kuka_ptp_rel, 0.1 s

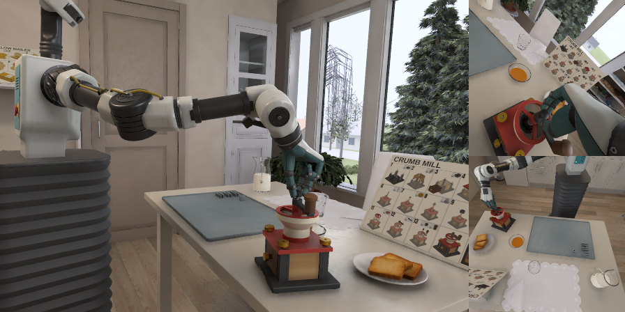R joints 27 73 55 86 -69 -39, 410 -721 966, 4 0 -100, 100 5 4, 14, tips 15 31 124, 23 60 125, 6 59 125, -9 40 59, -21 39 53. Torso joints 327. Base. Camera -200 -1233 1143, 62 78 -12, 78 -62 3

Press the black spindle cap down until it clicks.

GRIP(0.3)
SET_middle({middle_x -0.3, middle_y -1.4, middle_z -0.1})
SET_ring({ring_x -0.9, ring_y 0.9, ring_z -1.0})
